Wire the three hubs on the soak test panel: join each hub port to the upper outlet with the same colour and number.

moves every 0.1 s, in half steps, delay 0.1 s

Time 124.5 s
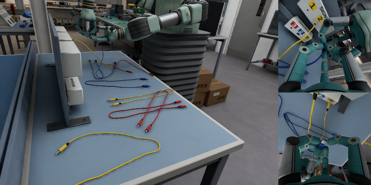C527 R428550516491600498472500596019t500479631i514508631m487510630e450483586 L436548516403508477492400498008t500508645i511494646m486492647e504527463

R485476504 Li488503494
R483462519m499500501
R486446542m502499499
R493440567i502501500m501500499
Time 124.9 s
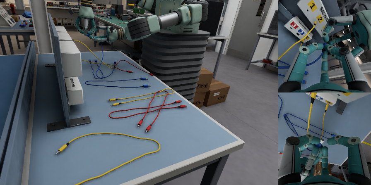C527 R426547517491600498472500596022t500479632i514508631m484511632e451481586 L435548516403508477492400498008t500508645i511494646m486492647e504527463

R499444582t500500501i503502501m499500500
R504458578i503502501
R504470561m498500501 L504498502
R505482535i502501501m498500501
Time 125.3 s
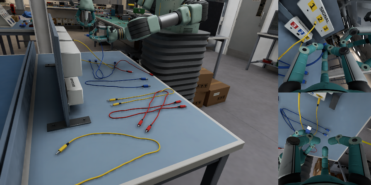C527 R425538529490599497472500596023t500479632i516510632m484511632e451475599 L436548516403508477492400498008t500508645i511494646m486492647e504527463

hold
hold
hold
hold
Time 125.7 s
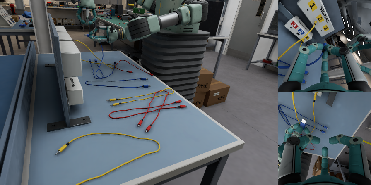C527 R425536534491600498472500596025t500479632i518511632m482511633e451473603 L436548516403508477492400498008t500508645i511494646m486492647e504527463

Lt499493496i489504494m514507492
hold
hold
hold
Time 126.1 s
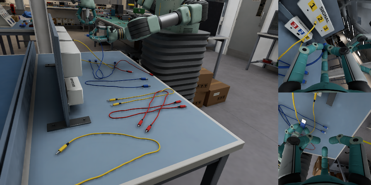C527 R425536534491600498472500596026t500479632i518511632m482511633e451473603 L436548516403508477492400498008t500508645i511494646m486492646e504527463

hold
hold
R503498497
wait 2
Lt499494497
